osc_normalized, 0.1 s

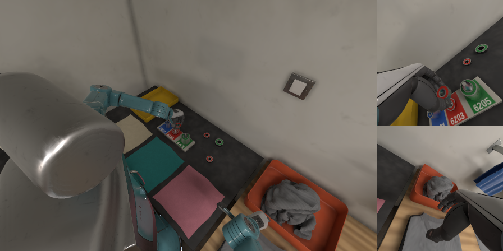R 470 -170 177, 0 0 -100, 100 0 0, 60, tips 15 9 124, 21 84 125, 4 84 125. L 394 419 132, 0 0 -100, -85 -52 0, 33, tips 15 -22 124, 21 -70 126, 4 -70 125. Base. Camera 205 -214 903, 24 60 -76, 93 -36 1

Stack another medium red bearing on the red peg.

[0.000, 0.000, 0.000, 0.000, 0.000, 0.000, -0.25, 0.000, 0.000, 0.000, 0.000, 0.000, 0.000, 0.000, 0.000, 0.000, -0.012, 0.048, -0.025, -0.007, -0.003, 0.052, 0.63, 0.000, 0.000, 0.000, 0.000, 0.000, 0.000, 0.000, 0.000, 0.000, 0.000, 0.000, 0.000]
